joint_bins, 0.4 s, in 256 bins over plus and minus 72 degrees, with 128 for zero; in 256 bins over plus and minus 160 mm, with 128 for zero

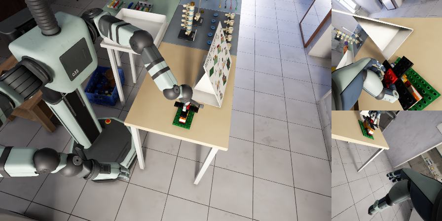R joints 128 76 44 119 41 1 -85, 453 -292 151, 0 0 -100, 82 57 0, 81, tips 13 -10 103, 18 89 104, 3 90 105, -11 90 102. L joints 103 -13 16 55 62 -45 68, 569 179 86, 0 -12 -99, 12 -98 12, 25, tips 13 -13 91, 13 -65 91, 5 -37 61, -8 -33 55. Torso joints 742. Base. Camera 710 -426 908, -22 53 -82, 91 42 3

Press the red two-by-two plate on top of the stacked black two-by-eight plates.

128 128 128 128 128 128 128 255 128 128 128 128 128 128 128 128 128 128 128 128 130 128 129 130 129 127 127 72 128 125 128 128 131 128 128 128 129 128 128 128 128 128 128 128
